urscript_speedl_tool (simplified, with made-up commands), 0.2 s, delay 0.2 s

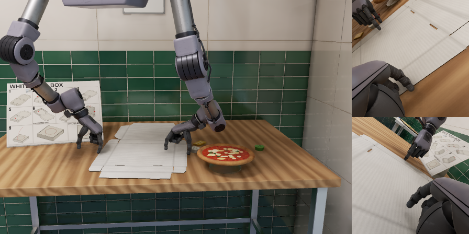R 5 483 1373, -19 98 5, -94 -19 26, 57, tips 13 -6 123, 24 89 126, 5 43 74, -11 40 66, -27 37 60. L -363 483 1383, -21 98 0, -98 -21 1, 48, tips 15 -3 125, 24 -88 125, 5 -44 74, -11 -40 66, -27 -38 60. Base. Camera 506, 0 24 97, 100 0 0

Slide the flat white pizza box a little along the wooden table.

right: speedl(in_tool([0.089, 0.039, 0.009, 0.00, 0.00, 0.00]), a=5)
right: rq_move(142)
right: set_thumb([0.003, 0.018, 0.002])
right: set_index([0.000, 0.000, 0.000])
right: set_middle([0.000, 0.000, 0.000])
right: set_ring([0.000, 0.000, 0.000])
right: set_little([0.000, 0.000, 0.000])
left: speedl(in_tool([-0.067, 0.042, 0.009, 0.01, 0.00, -0.01]), a=5)
left: rq_move(121)
left: set_thumb([0.000, 0.000, 0.000])
left: set_index([0.004, -0.009, 0.001])
left: set_middle([0.000, 0.000, 0.000])
left: set_ring([0.000, 0.000, 0.000])
left: set_little([0.000, 0.000, 0.000])
set_base([0.000, 0.000, 0.00])
